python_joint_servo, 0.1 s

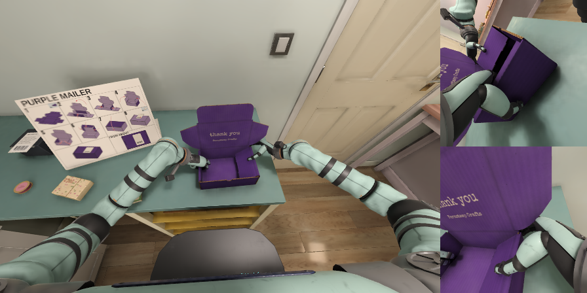R joints 24 54 -38 104 85 -35 64, 462 -144 67, -10 85 -52, 98 -1 -21, 65, tips 12 2 105, 18 79 105, 3 79 105. L joints 27 25 -32 106 76 -87 -20, 421 62 23, 23 3 -97, -6 100 1, 4, tips 13 -31 102, 18 -48 102, 3 -49 102. Torso joints 309. Base. Head -3 49. Camera 101 -4 581, 61 -3 -79, -5 -100 0
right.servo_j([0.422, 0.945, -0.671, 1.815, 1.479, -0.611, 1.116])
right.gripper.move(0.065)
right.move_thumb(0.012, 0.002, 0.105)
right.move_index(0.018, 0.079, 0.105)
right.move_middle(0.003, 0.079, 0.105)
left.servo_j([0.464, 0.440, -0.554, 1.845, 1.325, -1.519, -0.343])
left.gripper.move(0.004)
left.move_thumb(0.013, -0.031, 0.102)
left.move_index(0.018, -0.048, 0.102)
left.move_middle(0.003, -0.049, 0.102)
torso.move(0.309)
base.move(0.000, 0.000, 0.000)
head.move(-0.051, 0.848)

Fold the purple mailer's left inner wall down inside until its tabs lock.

right.servo_j([0.418, 0.932, -0.676, 1.813, 1.451, -0.604, 1.099])
right.gripper.move(0.050)
right.move_thumb(-0.001, 0.007, 0.103)
right.move_index(0.018, 0.078, 0.106)
right.move_middle(0.003, 0.078, 0.105)
left.servo_j([0.442, 0.447, -0.527, 1.840, 1.362, -1.477, -0.399])
left.gripper.move(0.000)
left.move_thumb(0.016, -0.060, 0.086)
left.move_index(0.017, -0.034, 0.097)
left.move_middle(0.004, -0.043, 0.100)
